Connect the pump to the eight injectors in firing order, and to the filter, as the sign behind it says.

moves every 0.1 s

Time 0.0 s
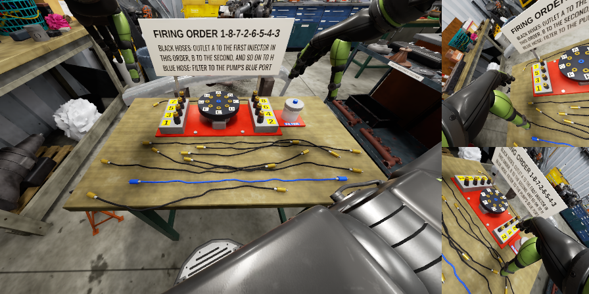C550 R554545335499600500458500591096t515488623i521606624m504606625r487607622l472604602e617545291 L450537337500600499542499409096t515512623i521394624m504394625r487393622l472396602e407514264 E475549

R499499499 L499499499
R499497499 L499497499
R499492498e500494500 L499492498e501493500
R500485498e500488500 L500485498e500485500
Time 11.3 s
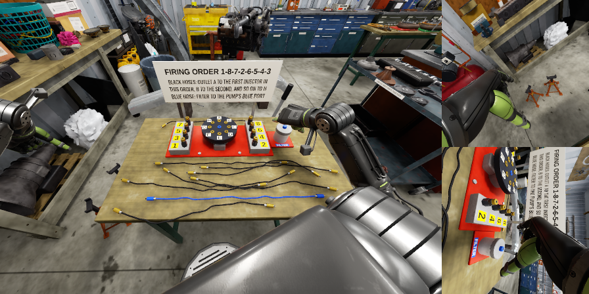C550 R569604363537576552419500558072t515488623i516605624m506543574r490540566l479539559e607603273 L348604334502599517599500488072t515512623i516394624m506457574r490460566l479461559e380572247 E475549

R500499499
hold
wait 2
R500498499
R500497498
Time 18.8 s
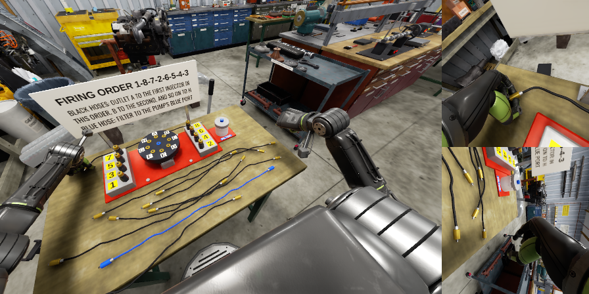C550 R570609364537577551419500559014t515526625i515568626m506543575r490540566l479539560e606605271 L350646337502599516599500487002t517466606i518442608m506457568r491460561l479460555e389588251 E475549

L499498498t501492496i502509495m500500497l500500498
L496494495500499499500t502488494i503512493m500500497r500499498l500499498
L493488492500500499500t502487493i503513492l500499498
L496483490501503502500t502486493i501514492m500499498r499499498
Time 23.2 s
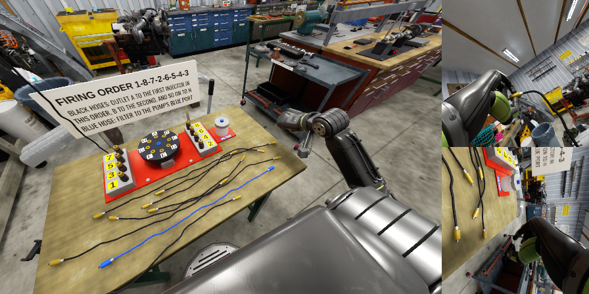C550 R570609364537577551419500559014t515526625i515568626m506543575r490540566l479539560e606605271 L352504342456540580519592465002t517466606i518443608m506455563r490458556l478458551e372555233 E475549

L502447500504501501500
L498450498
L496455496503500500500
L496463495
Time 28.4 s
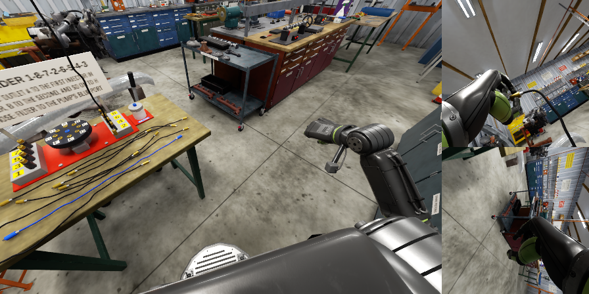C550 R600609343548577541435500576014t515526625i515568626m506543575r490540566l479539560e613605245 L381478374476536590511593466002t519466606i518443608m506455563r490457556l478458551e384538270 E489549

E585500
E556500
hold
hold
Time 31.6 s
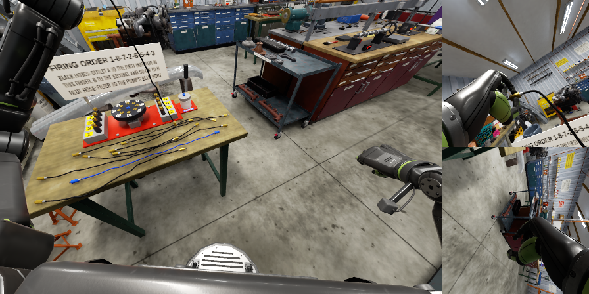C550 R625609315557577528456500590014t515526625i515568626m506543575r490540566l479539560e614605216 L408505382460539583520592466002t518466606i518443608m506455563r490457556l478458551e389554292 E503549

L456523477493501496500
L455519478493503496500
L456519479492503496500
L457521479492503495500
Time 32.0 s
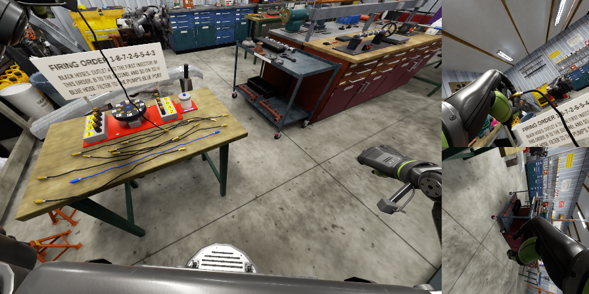C550 R625609315557577528456500590014t515526625i515568626m506543575r490540566l479539560e614605216 L392513375465549580523587457002t518466606i518443608m506455563r490457556l478458551e377557275 E503549

L459524480493503495500
L461527480493502496500
L463530480493501496500
L465532481493500496500
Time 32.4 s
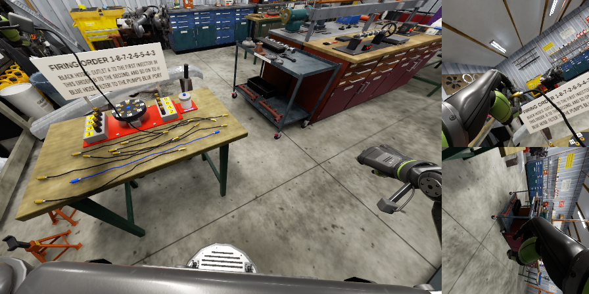C550 R625609315557577528456500590014t515526625i515568626m506543575r490540566l479539560e614605217 L374526366471559575527580447002t518466606i518443608m506455563r490457556l478458551e368555255 E503549

L467534482492500495500
L469536483492500495500
L470538484492500495500
L471540485491500495500
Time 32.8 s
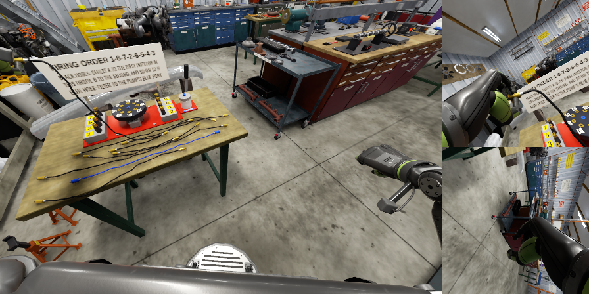C550 R625609315557577528456500590014t515526625i515568626m506543575r490540566l479539560e614605217 L359545358476571566534570437002t518466606i518443608m506455563r490457556l478458551e366550239 E503549

L471540486490500495500
L473540487490501494500
L473542487490501494500e501494487
L474542487490501494500e501495492
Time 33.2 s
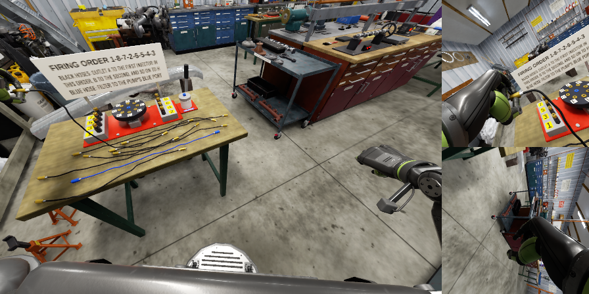C550 R625609315557577528456500590014t515526625i515568626m506543575r490540566l479539560e614605217 L347564351484582555538557427002t518466606i518443608m506455563r490457556l478458551e367546231 E503549

L475542487490501494500e501495495
L476544488490501494500e500499501
L477543489490501494500
L478545489489500493500
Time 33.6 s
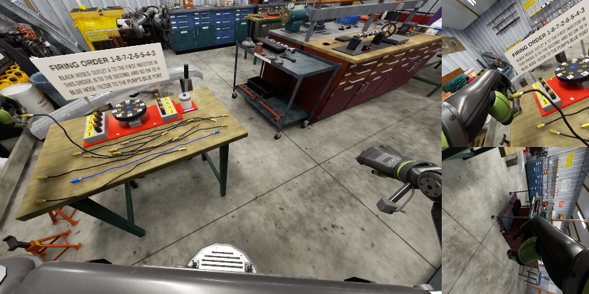C550 R625609315557577528456500590014t515526625i515568626m506543575r490540566l479539560e614605217 L336584345493590543542542419002t518466606i518443608m506455563r490457556l478458551e367545231 E503549

L479546489489500493500
L480545490489501493500
L480546490490501494500
L481547490490501494500
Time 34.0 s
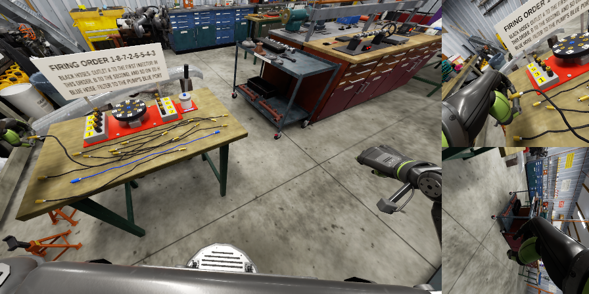C550 R625609315557577528456500590014t515526625i515568626m506543575r490540566l479539560e615605217 L327605340502596528545524414002t518466606i518443608m506455563r490457556l478458551e366549236 E503549

L483547491490500494500
L485548492491500495500
L486548493492500496500
L488547494493500496500
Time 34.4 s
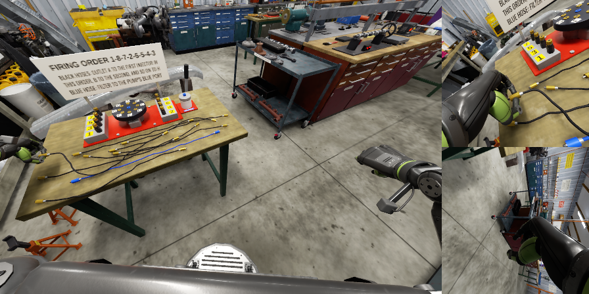C550 R625609315557577528456500590014t515526625i515568626m506543575r490540566l479539560e615605217 L321626336510598515546509412002t518466606i518443608m506455563r490457556l478458551e367558247 E503549

L489545494494500497500
L491537495496500498500
L493528496497500499500
L495520497497500499500
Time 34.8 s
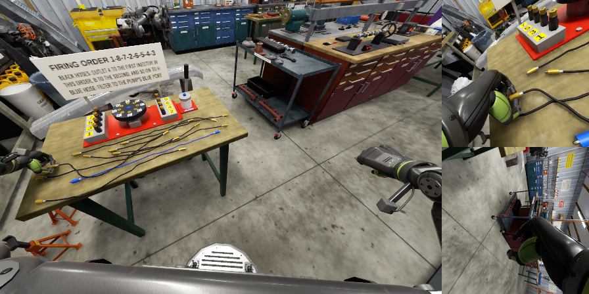C550 R625609315557577528456500590014t515526625i515568626m506543575r490540566l479539560e615605216 L318641334514599510546502411002t518466606i518443608m506455563r490457556l478458551e371569257 E503549

L497514498
L498509498499500500500
L499506498499500500500
L500502499
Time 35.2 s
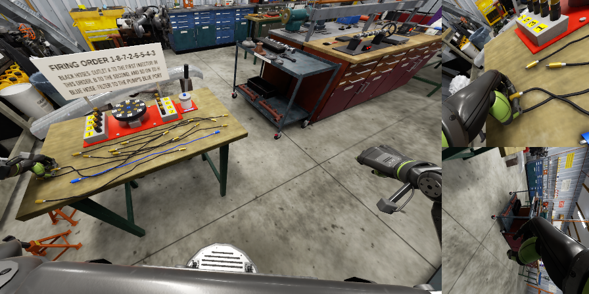C550 R625609315557577528456500590014t515526625i515568626m506543575r490540566l479539560e615605216 L316646333515599507546500411002t518466606i519443608m506455563r490457556l478458551e374574264 E503549

hold
hold
hold
Lt501491496i502508495m500501503r500501502l500501501
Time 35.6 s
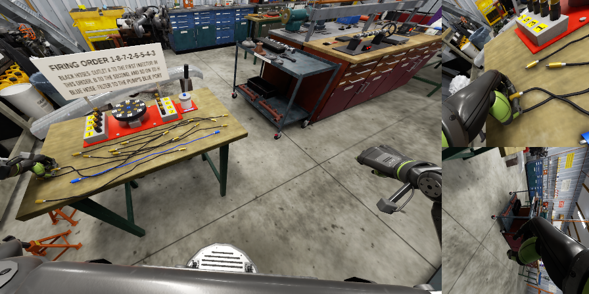C550 R625609315557577528456500590014t515526625i515568626m506543575r490540566l479539560e614605217 L316646333515599507546500411002t518466606i519443608m506455563r490457556l478458551e374575264 E503549

Lt500501500i500497499m500502507r500501504l501502505
Lt500507501i499490500m500501507r500501506l501503506
Lt500508501i498489500m500500506r500501505l501502507
Lt500509502i498490500m500500506r500500502
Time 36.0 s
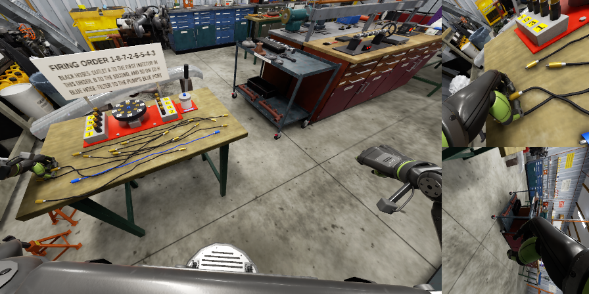C550 R625609315557577528456500590014t515526625i515568626m506543575r490540566l479539560e614605216 L316646333515599507546500411012t517472607i518434608m506456571r490459562l479461558e374575264 E503549

Lt499507500i499496500r500500502l500500502
Lr500500502l500500501
Li500501500
Lr500500502
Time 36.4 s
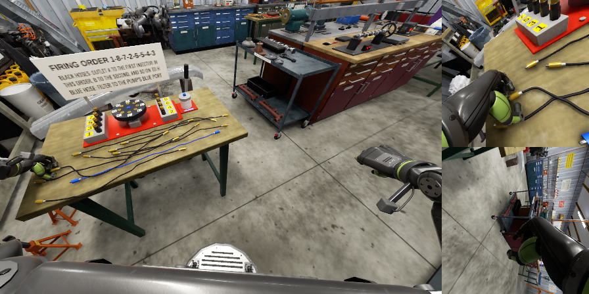C550 R625609315557577528456500590014t515526625i515568626m506543575r490540566l479539560e614605216 L316646333515599507546499411018t517477607i517431608m506457574r490459564l479461559e374575264 E503549

Lt500500499
L501498500t500499500r500501501
L501495500r500501501
L501489499t500498500
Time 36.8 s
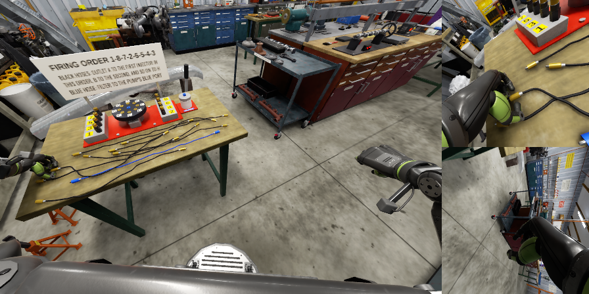C550 R625609315557577528456500590014t515526625i515568626m506543575r490540566l479539560e615605216 L316645333515599507546499411017t517476606i517432608m506457574r490460566l479461559e374574263 E503549

L500482499
L500473499
L501469499
L501479499
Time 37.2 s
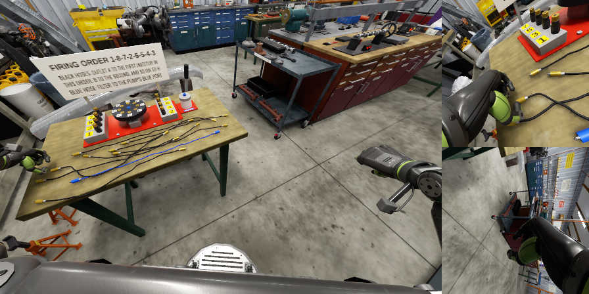C550 R625609315557577528456500590014t515526625i515568626m506543575r490540566l479539560e615605216 L316636333515599507546500411016t517475606i517432608m506457574r490460566l479461559e370567258 E503549

L501492499t500499500
hold
hold
hold
hold
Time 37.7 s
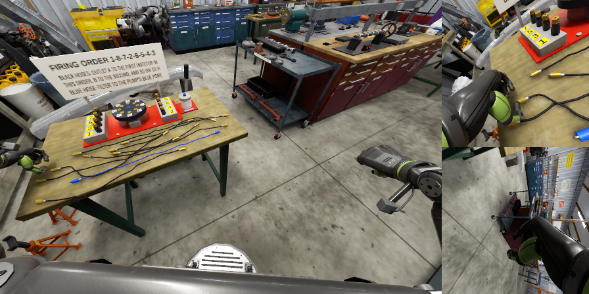C550 R625609315557577528456500590014t515526625i515568626m506543575r490540566l479539560e615605216 L316635333515599507546500411015t517474606i517432608m506457574r490460566l479461559e370566257 E503549

L502498500
L503497501
hold
hold
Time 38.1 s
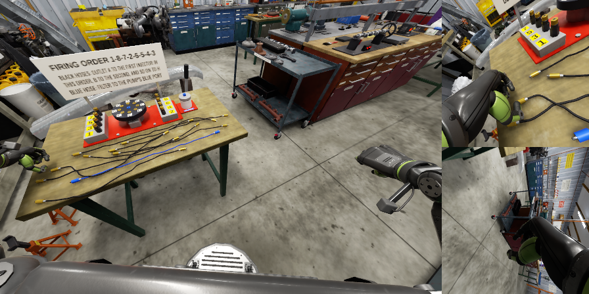C550 R625609315557577528456500590014t515526625i515568626m506543575r490540566l479539560e615605217 L317634334515599507546500411015t517474606i517432608m506457574r490460566l479461559e370566257 E503549

hold
Lt501500501i500500501
Lt501504506i499495508
Lt501515515i497482516
Lt501526517i498470515
Lt498532511i499470507
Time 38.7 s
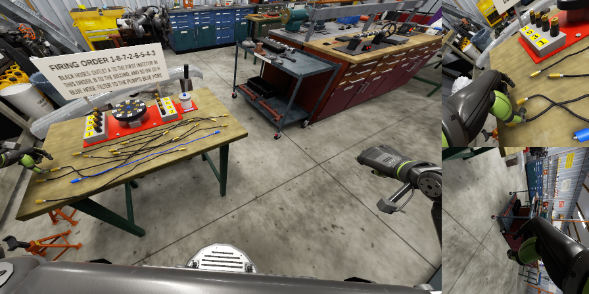C550 R625609315557577528456500590014t515526625i515568626m506543575r490540566l479539560e615605217 L317634334515599507546500411046t518493623i514407625m506457574r490460566l479461559e370566257 E503549

Lt498524503i501482501
Lt497513499i501492499
Lt499505499
hold
L502499500
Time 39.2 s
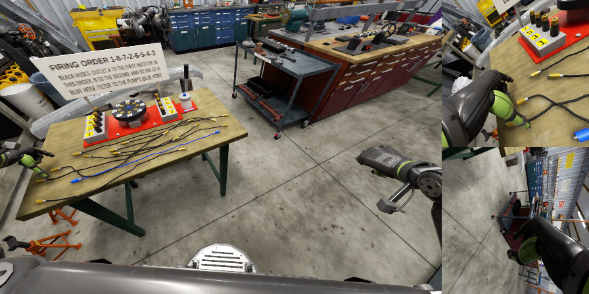C550 R625609315557577528456500590014t515526625i515568626m506543575r490540566l479539560e615605217 L317634334515599507546500411071t515512623i515394624m506457574r490460566l479461559e370566257 E503549

L505500501499501499500
L512503504498503499500
L523507508496507498500
L534510512494510497500
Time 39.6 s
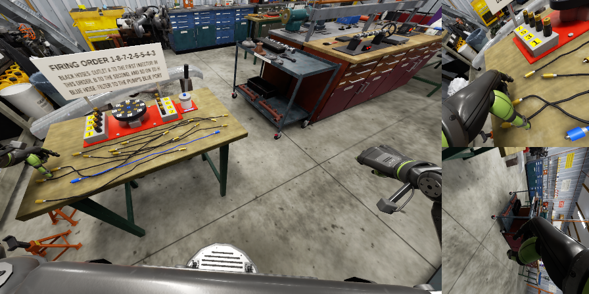C550 R625609315557577528456500590014t515526625i515568626m506543575r490540566l479539560e615605217 L322636335517598503541496409072t515512623i515394624m506457574r490460566l479461559e370567258 E503549

L544512514493513496500
L553513515491515496500
L560513515489518497500
L564511513488520498500
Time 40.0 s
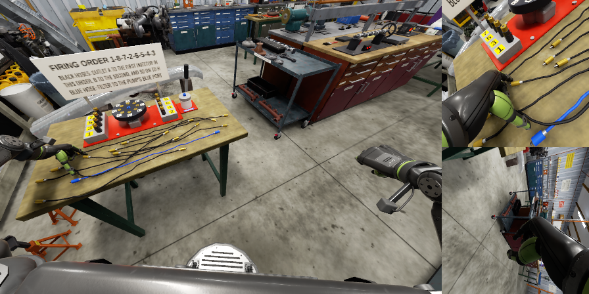C550 R625609315557577528456500590014t515526625i515568626m506543575r490540566l479539560e614605217 L343641342521597487520483404074t515512623i513391622m506457574r490460566l479461559e372568262 E503549

L570514510486522500500i502504502e509511516
L573518508483525502500i505508504e513515521
L572520506482526505500i507512506e515516526
L569523504481526509500i508515507e519520529
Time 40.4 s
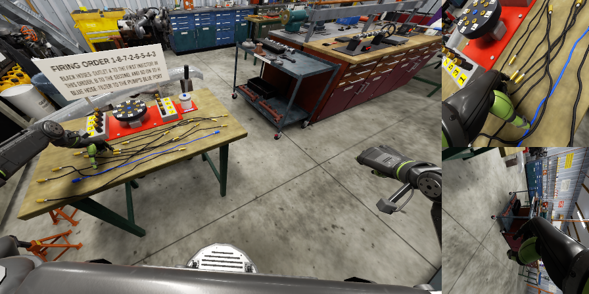C550 R625609316557577528456500590014t515526625i515568626m506543575r490540566l479539560e614605218 L369640348509595471492472404077t516512623i510385618m506457574r490460566l479461559e374571269 E503549

L564526504481526513500i509517508e524524533
L559529505482525516500i510519508e528526534
L498503503500500500500t499498501i510522509e499500500 B500500500
L481504497500494493500i511519507
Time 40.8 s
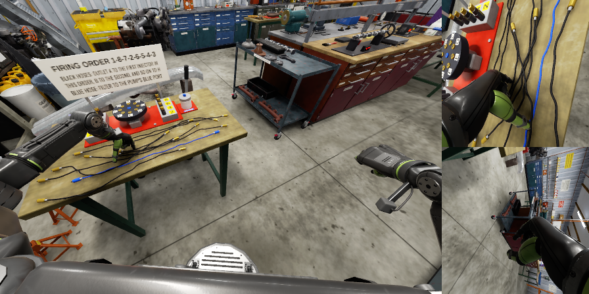C550 R625609316557577528456500590014t515526625i515568626m506543575r490540566l479539560e614605219 L388638354485594469476466409071t516512623i510395623m506457574r490460566l479461559e376574273 E503549

L483504497i506513504
Li502499500
Li501493498
Li501491498
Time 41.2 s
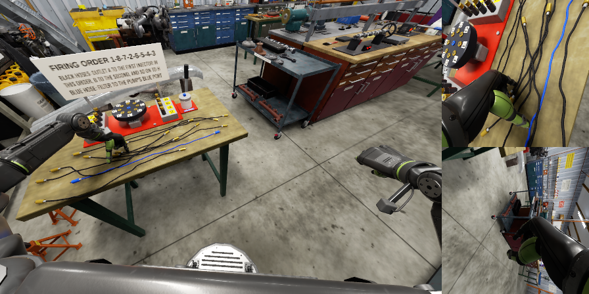C550 R625609315557577528456500590014t515526625i515568626m506543575r490540566l479539560e614605216 L382638352493595469480469407063t515510624i518407628m506457574r490460566l479461559e376573270 E503549

L501502497i501490498
L501500497i500489497
L501494498i499489497
L500487499i499491497
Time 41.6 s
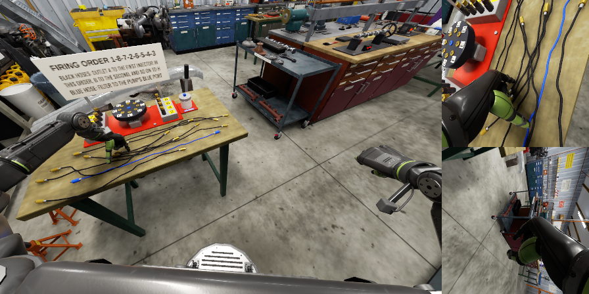C550 R625609315557577528456500590014t515526625i515568626m506543575r490540566l479539560e614605216 L382638351492594468480467408068t515510624i518397625m506457574r490460566l479461559e376573270 E503549

L499479500i498498499
L500474500t500496501i498502501
R497502501 L502476502t500486501i498512502
R492507506500501501500 L504480504500500501500i499511502
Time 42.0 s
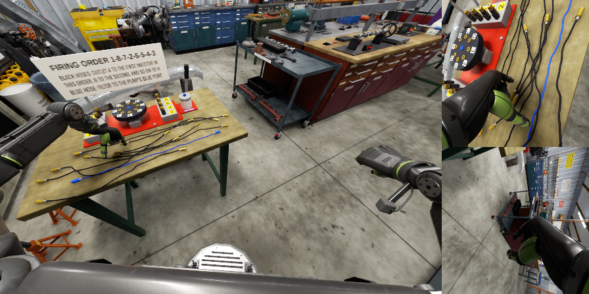C550 R625610316557577528456500590014t515526625i515568626m506543575r490540566l479539560e614605217 L382628352492594467480466408063t515506625i515398625m506457574r490460566l479461559e376570271 E503549

R486511512499502502500 L510484507502501504500t500489500i499511501
R482513516498503502500 L518485509505503507500t500491499i500504498
R477514522498503502500 L530488510507505510500t500489500
R472515527499504503500 L540492511509505513500t500488500
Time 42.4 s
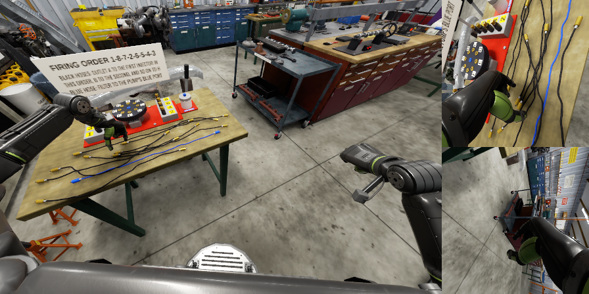C550 R617615323556579524459501591014t515526625i515568626m506543575r490540566l479539560e614607225 L390622356482595474479470407042t515491624i515412627m506457574r490460566l479461559e377569273 E503549

R467515529499504502500e486515539 L548497511510505514500t500489500i500506499
R465513529499504501500e480518541 L551502510510505514500t500491500i500512500
R463511528500505499500 L551505508510504514500t500491500i500513500
R461511526501505498500 L551508506510503513500i500512500
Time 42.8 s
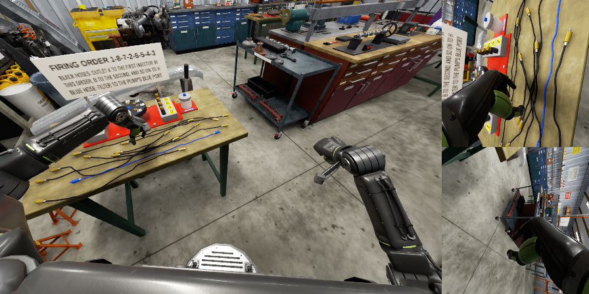C550 R603621334556581519465502594014t515526625i515568626m506543575r490540566l479539560e606614242 L407623361463592488477478405027t515480625i515419625m506457574r490460566l479461559e382573279 E503549

R460510524502505497500 L551510504510502513500t500498500i500511500e525513526
R459510523503506495500 L551512503510501514500t500498500i500505500
R459511521503507493500 L550513503510500515500t500501500i500502500
R459512519504507492500 L549516501509499515500t501493499i501505499m500500499r500500499
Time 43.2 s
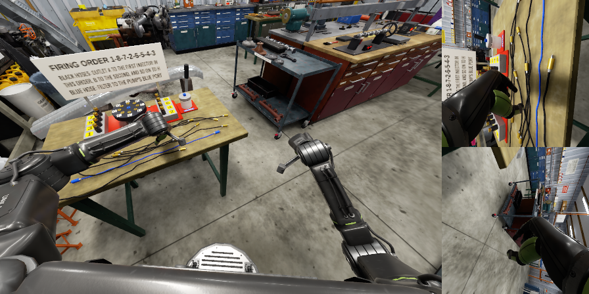C550 R583627346564575515475502597014t515526625i515568626m506543575r490540566l479539560e591620256 L432628364442582503479489403017t515475625i515430625m506457574r490460566l479461559e394580290 E503549

R464512516505506492500 L542517500508498514500t500499500i500503500m500499500r499500500
R471512512504506493500 L533516499507498512500t501493499i501506499m500500499r500500499
R480510507503505494500 L522512498506498510500t500502500i499500500m500500501r500500501
R488509503503503496500 L513510498504498508500
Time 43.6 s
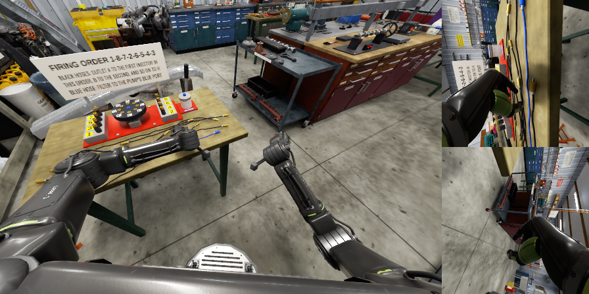C550 R570632351573567513484499599014t515526625i515568626m506543575r490540566l479539560e578623262 L446634364428569510483496402010t515471624i516434625m506457574r490460566l479461559e410588298 E503549

R494507501502502497500 L507508498503499505500
R497506500501501498500 L504506498502500504500
R499503499 L501503499
hold
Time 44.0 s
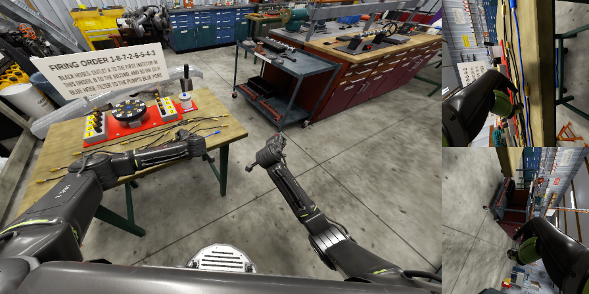C550 R569634352576564513485497599014t515526625i515568626m506543575r490540566l479539560e576624261 L448637364424564511484498401014t515474624i515433625m506457575r490460566l479461559e414590299 E503549

R500500499
L500499499
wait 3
L499500498
hold
hold
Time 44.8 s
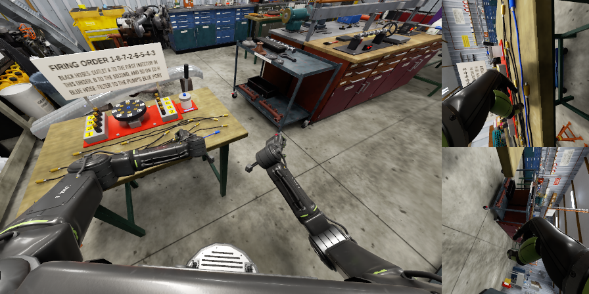C550 R569635352575564513485497599014t515526625i515568626m506543575r490540566l479539560e576624261 L448638364424564511484498401014t515474624i515433625m506457575r490460566l479461559e414590298 E503549

hold
B501501502
B504505510
B509512522
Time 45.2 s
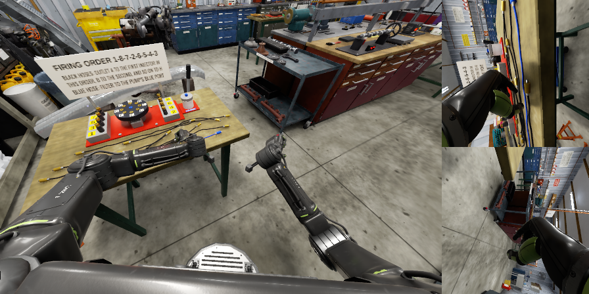C550 R568635352575565513485497599014t515526625i515568626m506543575r490540566l479539560e576624261 L447637364424564511484498401014t515474624i515433625m506457575r490460566l479461559e414590300 E503549

B515519536
B520526547
L496501501500499500500 B523532557
B526536565
